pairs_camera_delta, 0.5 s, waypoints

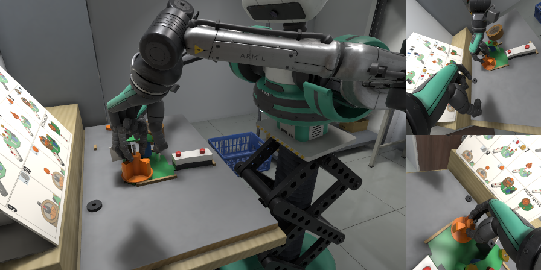R -181 49 699, 7 94 34, -69 30 -66, 22, tips 16 26 124, 24 64 126, 7 63 126, -10 43 56, -22 42 51. L -104 17 491, 0 90 44, 67 33 -67, 37, tips 15 -11 113, 15 -83 114, 7 -44 74, -10 -40 66, -21 -39 60. Base. Camera 440, -1 -90 -43

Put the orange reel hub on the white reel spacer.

R: position x=+0 y=-20 z=-10 grip=+14 thumb thumb_x=+0 thumb_y=-5 thumb_z=-1 index index_x=+0 index_y=+8 index_z=-1 middle middle_x=+0 middle_y=+8 middle_z=+0 ring ring_x=+0 ring_y=-1 ring_z=+4 little little_x=+0 little_y=-1 little_z=+3 | L: position x=+0 y=+0 z=+0 rotation rx=-0.3 ry=+0.3 rz=+0.3 grip=-1 thumb thumb_x=+0 thumb_y=-1 thumb_z=-1 index index_x=+0 index_y=+0 index_z=+0 middle middle_x=+0 middle_y=+0 middle_z=+0 ring ring_x=+0 ring_y=+0 ring_z=+0 little little_x=+1 little_y=+0 little_z=+0 | base forward=+0 left=+0 turn_left=+0.0
